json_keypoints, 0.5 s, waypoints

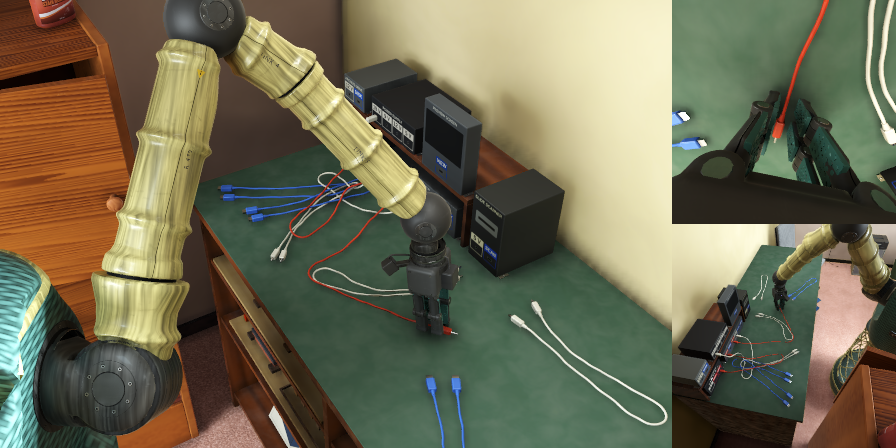R 421 -652 844, -5 -10 -99, 93 -36 -1, 20. Base. Camera -583 -614 1862, 78 11 -62, 11 -99 -3
{"arm": {"points": [426.2, -640.2, 963.5, 402.0, -645.1, 844.4, 439.5, -659.8, 844.2]}, "base": [0.0, 0.0, 0.000]}

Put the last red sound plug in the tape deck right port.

{"arm": {"points": [425.8, -639.2, 957.4, 405.8, -646.0, 838.2, 435.4, -657.6, 838.1]}, "base": [0.0, 0.0, 0.001]}
